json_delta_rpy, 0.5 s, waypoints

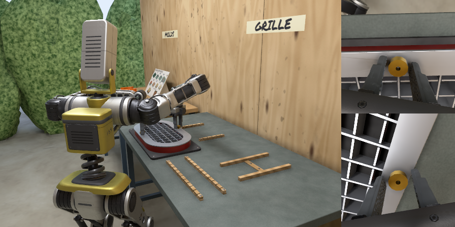R 497 -252 69, 0 0 -100, 92 -40 0, 40. L 370 -69 68, 0 0 -100, 94 34 0, 35. Base. Camera -994 -558 569, 94 22 -27, 22 -98 -4

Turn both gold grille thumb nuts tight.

{"right": {"position": {"x": 0.0, "y": 0.0, "z": 16.4}, "rotation": {"roll": 0.0, "pitch": 0.1, "yaw": -0.2}}, "left": {"position": {"x": 0.1, "y": 0.0, "z": 17.3}, "rotation": {"roll": 0.0, "pitch": 0.0, "yaw": -0.1}, "grip": 0.36}}
